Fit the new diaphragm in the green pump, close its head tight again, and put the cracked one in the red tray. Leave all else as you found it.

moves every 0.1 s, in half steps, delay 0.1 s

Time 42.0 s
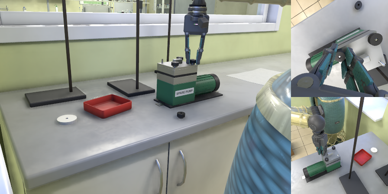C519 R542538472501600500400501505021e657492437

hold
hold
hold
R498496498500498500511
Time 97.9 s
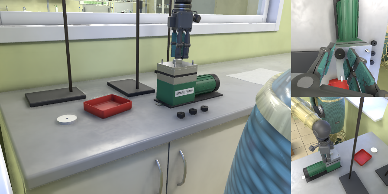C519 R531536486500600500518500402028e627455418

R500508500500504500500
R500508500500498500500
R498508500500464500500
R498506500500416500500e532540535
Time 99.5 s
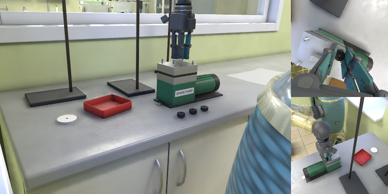C519 R532537486501600500563500577021e641481436

R496504501500388502500
R496504501500390500500e507536519
R496504501500392500500
R496504501500392502500
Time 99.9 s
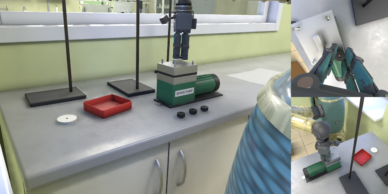C519 R532537486501600500488500599021e643487440

R496504499500394502500e506532515
R496504499502394500500
R496504499502394500500e504530515
R496504499500394500500
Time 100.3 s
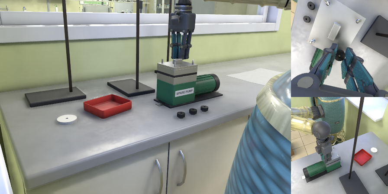C519 R531537486501600500421501562021e643493443

R498504500500394500500
R498504500500392500500e504528513
R498504500500416500511
R498504500500458500500
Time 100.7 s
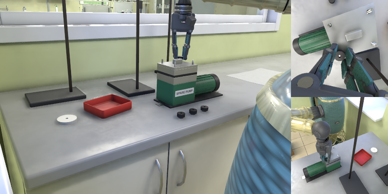C519 R531537486500600500401500488021e644498445

hold
R500496498
R502488498500516500500
R500476500500546500500
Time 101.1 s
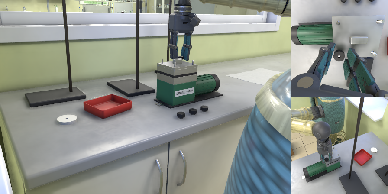C519 R531538486500600500404500470032e644499446

R498474500500574500500e495478491
R498484498500594500500e497480492
R500496498500602502500e499480490
R500500500500606502500
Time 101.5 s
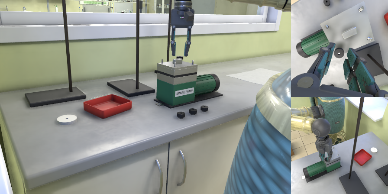C519 R531533486500600500402500520032e643495444

R498498500500606500500e498476488
R498498498500606500500
R498500498500604500500
R500500498500606502500e496476485
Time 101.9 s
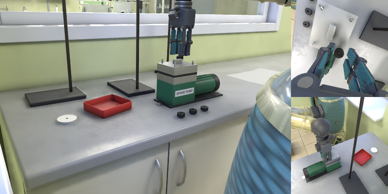C519 R531533486500600500445500584032e643489441

R498498498500606502500
R498500500500606500500e494474485
R498498500498606500500
R498500500500606502500
